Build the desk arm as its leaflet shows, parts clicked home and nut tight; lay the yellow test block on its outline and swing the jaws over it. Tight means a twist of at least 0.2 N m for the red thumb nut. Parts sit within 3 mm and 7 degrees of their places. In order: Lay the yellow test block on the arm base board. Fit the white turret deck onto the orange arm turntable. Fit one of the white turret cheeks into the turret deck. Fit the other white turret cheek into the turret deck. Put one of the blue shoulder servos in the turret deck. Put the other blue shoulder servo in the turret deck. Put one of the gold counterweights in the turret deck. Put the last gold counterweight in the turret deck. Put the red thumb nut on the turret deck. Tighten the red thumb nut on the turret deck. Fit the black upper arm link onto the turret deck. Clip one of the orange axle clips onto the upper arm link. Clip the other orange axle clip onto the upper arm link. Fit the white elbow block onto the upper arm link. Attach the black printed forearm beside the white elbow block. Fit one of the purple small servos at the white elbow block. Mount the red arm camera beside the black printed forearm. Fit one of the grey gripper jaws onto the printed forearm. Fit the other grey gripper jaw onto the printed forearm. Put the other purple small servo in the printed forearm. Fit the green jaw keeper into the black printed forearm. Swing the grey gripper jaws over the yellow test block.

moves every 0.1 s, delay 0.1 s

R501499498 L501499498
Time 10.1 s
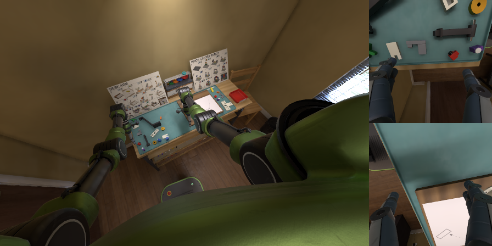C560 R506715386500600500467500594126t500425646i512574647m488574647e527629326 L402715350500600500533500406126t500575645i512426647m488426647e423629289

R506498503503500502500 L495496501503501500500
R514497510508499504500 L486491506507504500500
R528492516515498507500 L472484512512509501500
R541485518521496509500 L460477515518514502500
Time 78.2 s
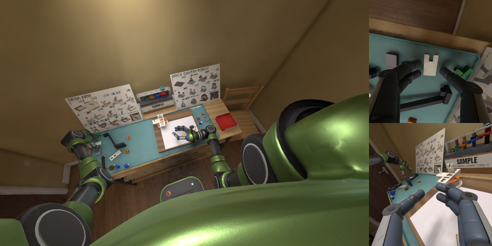C560 R486691344407514534537527589022t500480646i512519647m488519647e549656261 L339716333501600499459501591035t500527646i512474647m488474647e409642260

hold
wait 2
L501500499
L501501499
L501502499
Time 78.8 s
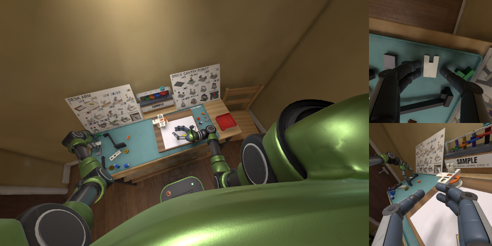C560 R486691344407514534537527589022t500480646i512519647m488519647e549656261 L339717333500600499459501591035t500527645i512475647m488474647e408642260

L501502500
L501503500
L501499499
hold
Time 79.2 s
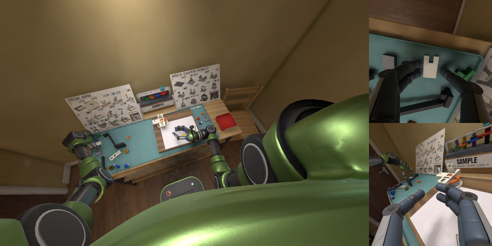C560 R486691344407514534537527589022t500480646i512519647m488519647e549656261 L338717333500600499459501591035t500526645i512475647m488474647e408642261

hold
hold
hold
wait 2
L501500500t500500501
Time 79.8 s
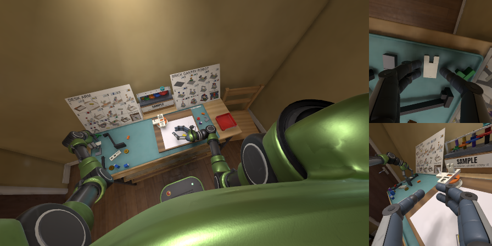C560 R486691344407514534537527589022t500480646i512519647m488519647e549656261 L338717333500600499459501591035t500527645i512475647m488474647e408642260

L501501500t500496500i500504500m500504500
Lt500495500i500505500m500505500
L501502499t500495500i500505500m500505500
Lt500495500i500505500m500505500
Lt500494500i500504500m500504500
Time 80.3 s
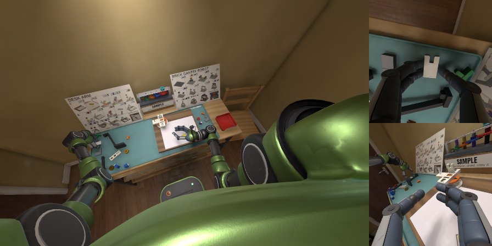C560 R486691344407514534537527589022t500480646i512519647m488519647e549656261 L338717333500600500459500591027t500524646i512480647m488479647e408642261

Lt500496499i500502500m500502500
Lm500501499
Lt500495498i500502499m500502499
Lt500495499
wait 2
R493500502 L502493497
R486501505 L504484498499501500500
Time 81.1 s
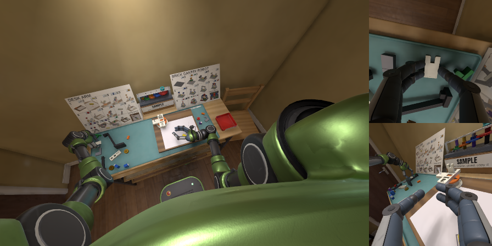C560 R486691344407514534537527589022t500480646i512519647m488519647e549656261 L338717333500600500459500591025t500523646i512481646m488481646e408642260

R478501508 L513473500498508503500
R474502509 L525466504496516507500
R475502509 L541464506494526512500
R478503507 L553465507493533515500
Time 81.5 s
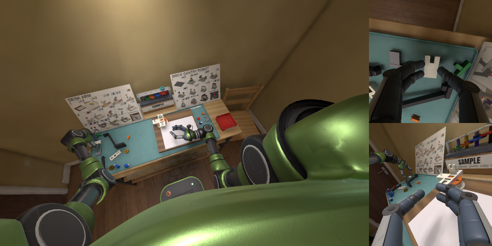C560 R479692347407514534537527589022t500480646i512519647m488519647e549656265 L343710333496600498467501595024t500522646i512481646m488481646e414645258

R486502504 L559470508493538518500
R492501502 L561476507494541519500
L560483507494542519500
L558488506495542519500
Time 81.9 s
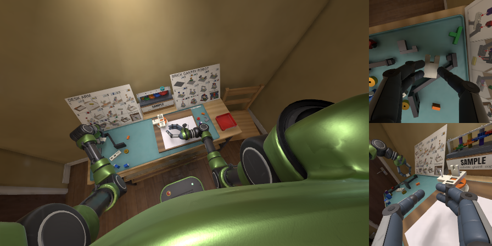C560 R474692348407514534537527589022t500480646i512519647m488519647e548656267 L359701336475597496506505600024t500522646i512481646m488481646e427651251

L556492506496542519500
L555495506497543519500
L553496505499543520500
L552497505500543520500
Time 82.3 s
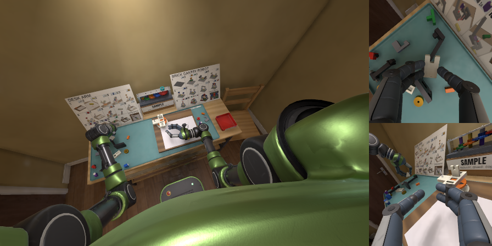C560 R474692349407514534537527589022t500480646i512519647m488519647e548656267 L374699338458591505542514589024t500522646i512481646m488481646e434654245

L551497504501542520500
L550497504502542519500
L549497504503542519500
L548497504503543519500
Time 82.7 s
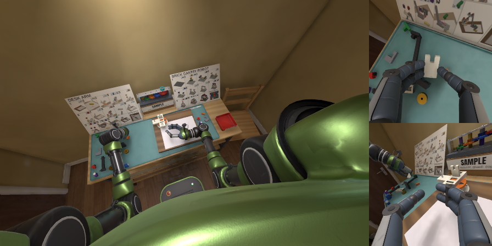C560 R474692349407514534537527589022t500480646i512519647m488519647e548656267 L391697341447579531576529558024t500522646i512481646m488481646e442656233

L548497504505543519500
L547498503506543519500
L548498503507542519500
L548498504508542519500
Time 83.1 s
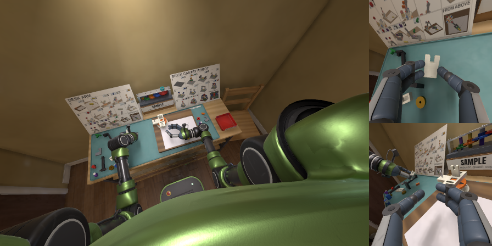C560 R474692349407514534537527589022t500480646i512519647m488519647e548656267 L404697342451568555587542527024t500522646i512481646m488481646e445656226

L548497505509543518500
L549498505509543518500
L550497505510543517500
L552498505511543517500
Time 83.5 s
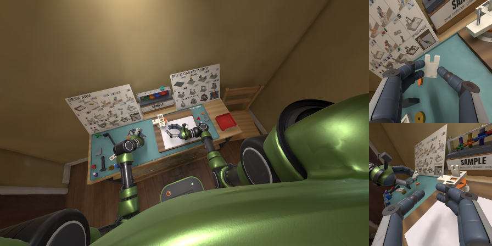C560 R474692349407514534537527589022t500480646i512519647m488519647e548656268 L421696345472552581579560489024t500522646i512481646m488481646e447655219

L554498506512543516500
L556498507513542516500
L559498508514542515500
L561498508515541514500
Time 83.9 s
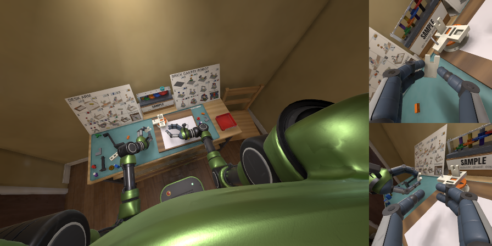C560 R474692349407514534537527589022t500480646i512519647m488519647e548656268 L436695347500540592560574468024t500522646i512481646m488481646e447655218

L555498507513535512500
L546499506510526509500
L530499503506516505500
hold
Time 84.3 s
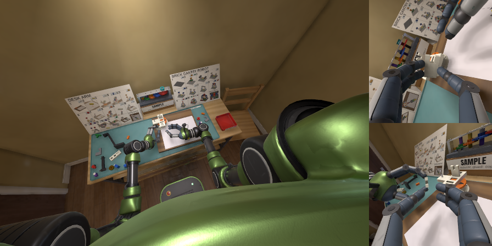C560 R474692349407514534537527589022t500480646i512519647m488519647e548656267 L454694350530529591534585461024t500522646i512481646m488481646e445656221

hold
hold
L500500499500501500500
hold
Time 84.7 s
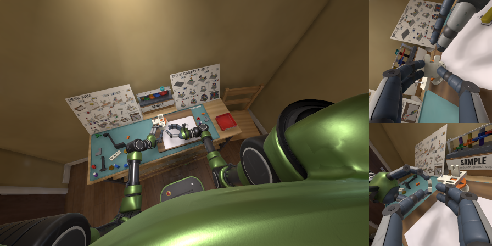C560 R474692349407514534537527589022t500480646i512519647m488519647e548656267 L458694350536528589530587461024t500522646i512481646m488481646e445656222

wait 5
L500500499
hold
hold
R496498501500500499500t500503499i500497499m500497499
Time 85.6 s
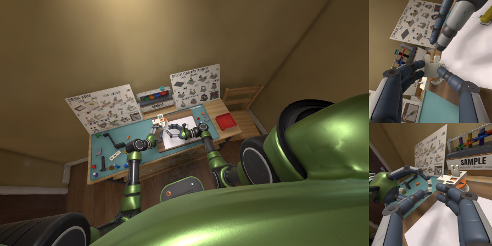C560 R474692349407514534537527589022t500480646i512519647m488519647e548656267 L458694350537528589530587460024t500522646i512481646m488481646e445656223

R491497503t500506498i500495498m500495498
R485497505499501498500t500502499i500498499m500498499
R481500506t500499501i500500501m500501501
R481502505t500498501m500502501
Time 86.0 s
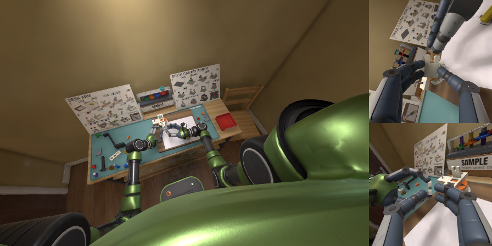C560 R471692350407515534537527589015t500483644i512516646m488515646e548656268 L458694350537528589530587460024t500522646i512481646m488481646e445656223

R484504504
R490503502
hold
R498500500
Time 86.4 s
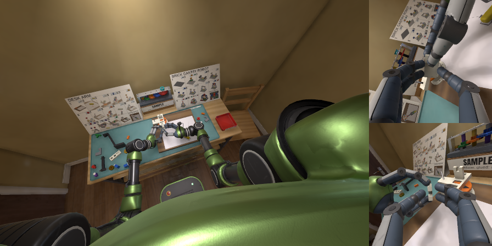C560 R466693351408516535538527588018t500482645i512517647m488517647e547656271 L458694350537528589530587460024t500522646i512481646m488481646e445656223

hold
Rt500504500i500495500m500496500
Rt500505500i500494500m500495500
Rt500505500i500494499m500495500
Rt500505500i500494499m500495500
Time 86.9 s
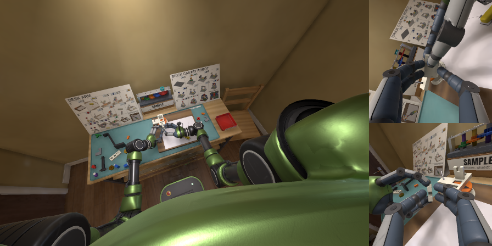C560 R466693352408516535538527588011t500486645i512513647m488514647e546655271 L458694350537528589530587460024t500522646i512481646m488481646e445656223

Rt500505500i500494500m500495500
Rt500502500m500495500
Rt500503499i500498499m500498499
Rt500509496i500494497m500494497
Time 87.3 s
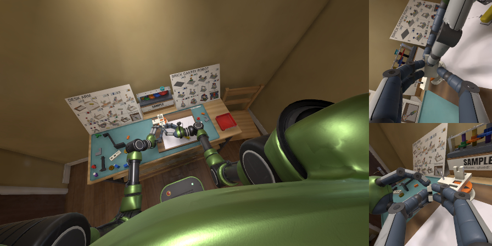C560 R466693352408516535538527588005t500488646i512509648m488510647e546655271 L458694350537528589530587461023t500522646i512481646m488481646e445656223

Rt500515493i500490495m500490495
Rt500516492i500488494m500488495
Ri500487494m500488495
hold
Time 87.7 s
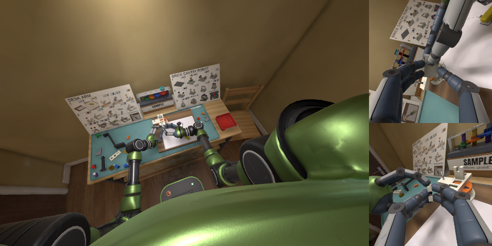C560 R466693352408516535538527588002t500490645i512509647m488509646e546655271 L458694350537528589530587460023t500522646i512481646m488481646e445656223

hold
Lt500499500i500501500m500501500
Lt500501500i500501500m500501500
Lt500502500i500498500m500498500
Lt500503500i500497500m500497500
Lt500504500i500496500m500495500
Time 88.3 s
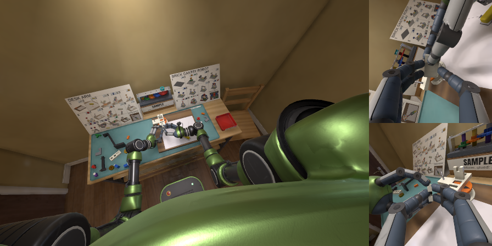C560 R466693352408516535538527588002t500490645i512509647m488509646e546655271 L458694350537528589530587460027t500524646i512479647m488479647e445656223

Lt500504500i500495500m500495500
hold
hold
hold
Li500499500
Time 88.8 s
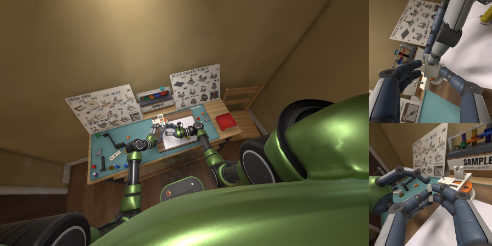C560 R466693352408516535538527588002t500490645i512509647m488509646e546655271 L458694350537528589530587461036t500527646i512474647m488474647e445656223

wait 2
L498498494
L495496487
L490493478500500501500
L486491471499500503500
R503499498502500500500 L476493463495501508500
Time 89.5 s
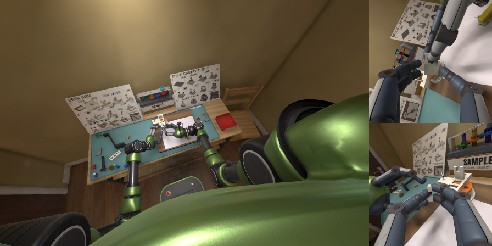C560 R466693352408516535538527588002t500490645i512509647m488509646e547655271 L456693346537528589529587460036t500527646i512474647m488474647e446655218

R507497498505499499500 L463496456490501515500
R508496499510498497500t500514494i500486494 L450500449484501523500t500499500i500501500m500501500
R506496501515496495500 L440502443478500531500
R501496503520494494500 L434503439473497537500t500497499m500502499
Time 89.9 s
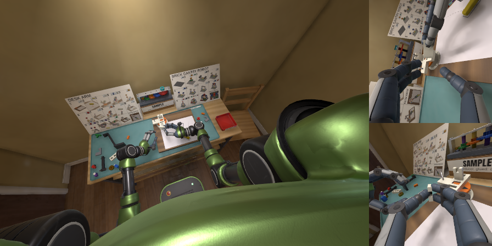C560 R467693352407515535537521590002t500490645i512509647m488509646e547656271 L445693333532543584515586451035t500527646i512474647m488474647e450654212

R499497505523493494500 L431503437469494541500t500497499i500502499
R497497506526492494500 L430503437468489542500i500501500m500501500
R497497506528491494500 L430504437467486543500i500501500m500501500
R497497506529489493500 L430504437469483542500t500499500i500501500
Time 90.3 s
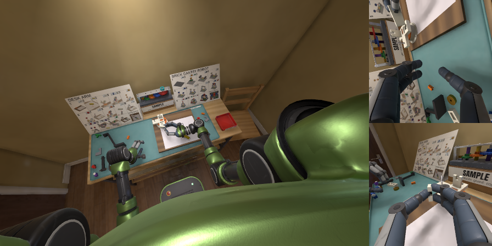C560 R467692353406513531531496595002t500490645i512509647m488509646e546655274 L424695314503574567486566427031t500524645i512476646m488476646e451653208

R497497506530488493500 L431504437471481541500
R497497506532486493500 L435506442475481536500i500501500
R497497506533485494500 L442510451480483530500t500499500i500501500
R497496506534483494500 L453515466486487521500i500501500m500501500
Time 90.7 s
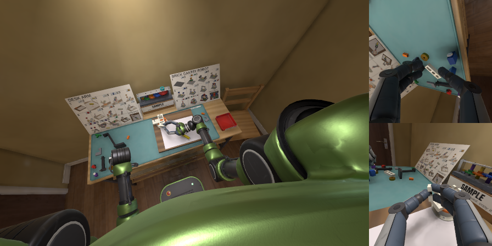C560 R466691355403511523517463591002t500490645i512509647m488509646e545655279 L402697295461583539481534408030t500524645i512477646m488477646e451653207

R497496507535482494500 L465521482492492513500
R497496507537480493500 L477520494
R497496508538477493500 L488514499t500501501
R497496508539475493500
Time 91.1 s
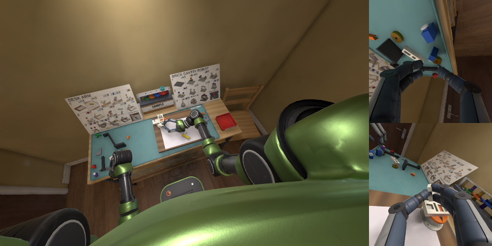C560 R465690357401511510501435576002t500490645i512509647m488509646e543654283 L391702289447580528485523404028t500523645i512477646m488477646e451653208

R497496508539473493500
R496495508540470492500
R496495508540468492500
R495494509541465491500
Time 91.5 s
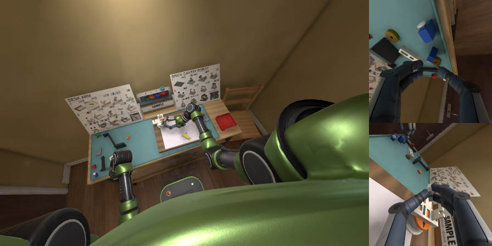C560 R464689359402518488478411540002t500490645i512509647m488509646e540652291 L390704289446579527485523404029t500524646i512477646m488477646e451654209

R495494509541464490500
R494493509541462488500
R494493508539461487500
R494493507538461486500
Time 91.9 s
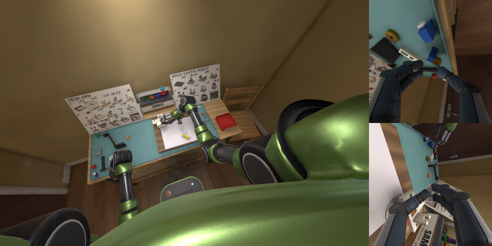C560 R462688361417542463463409481002t500490645i512509647m488509646e534648299 L390704289446579527485523404029t500524646i512477646m488477646e451654209

R493493507536461485500
R493493507534462484500
R493493506531464483500
R494493506529465482500
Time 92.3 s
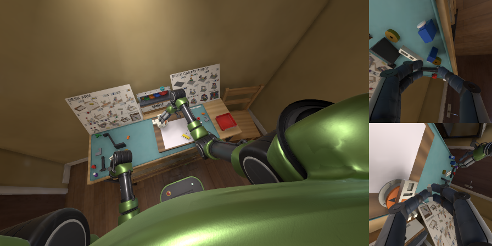C560 R461687363440566454467428439002t500490645i512509647m488509646e529646302 L390704289446579527485523404029t500524646i512477646m488477646e451654209

R494494505527467482500i500486493
R494494505526468482500
R494495504524470481500
R494495504523472481500
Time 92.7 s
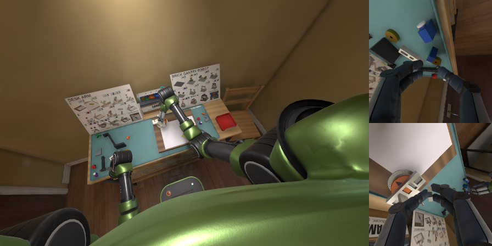C560 R460686366475589463486459410002t500490645i512508646m488509646e521644301 L390704289446579527485523404029t500524646i512477646m488477646e451654209

R494495504522474481500t500511495i500488494m500490496
R494496504520476481500t500513494i500486493m500489495
R494497504519478481500t500509496i500489495m500492497
R494499504518480482500
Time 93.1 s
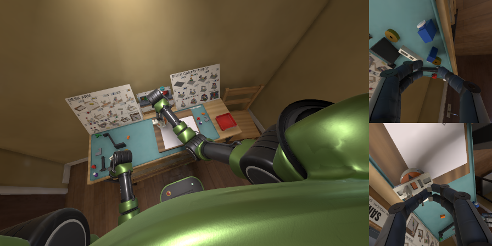C560 R459685368499598479504479402002t500490645i512508646m488509646e517643299 L390704289446579527485523404029t500524646i512477646m488477646e451654209

R495501503516481482500
R496507503514485485500i500490495
R498515502509489489500
R499517501506494494500
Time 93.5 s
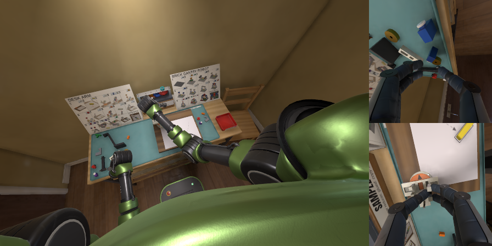C560 R457686370522598500524495403002t500490645i512508646m488509646e513643295 L390704289446579527485523404029t500524646i512477646m488477646e451654209

R501513500
hold
R501502499
hold
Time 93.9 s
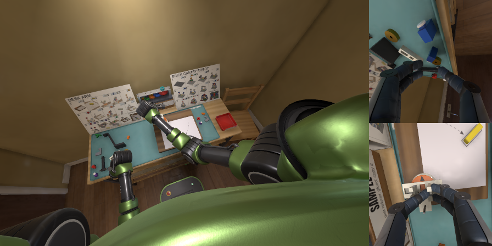C560 R457690370526597504527497404002t500490645i512508646m488509646e513643295 L390704289446579527485523404029t500524646i512477646m488477646e451654209

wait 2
R501500499
R501502499
R501504499500499501500
R501505499
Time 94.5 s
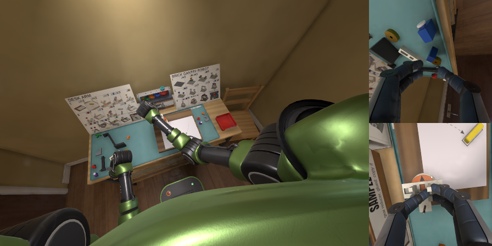C560 R457691370526597505527497404002t500490645i512508646m488509646e513643295 L390704289446579527485523404029t500524646i512477646m488477646e451654209

R501506499
R501506499
R501507500
R501507500
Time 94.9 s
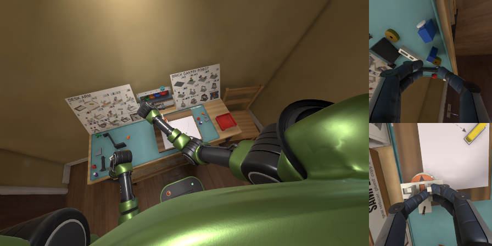C560 R457692370525597505528497404002t500490645i512508646m488509646e514644294 L390704289446579527485523404029t500524646i512477646m488477646e451654209

R501507500
R501506499
R502506499t500510496
Rt500512495i500488495m500490496
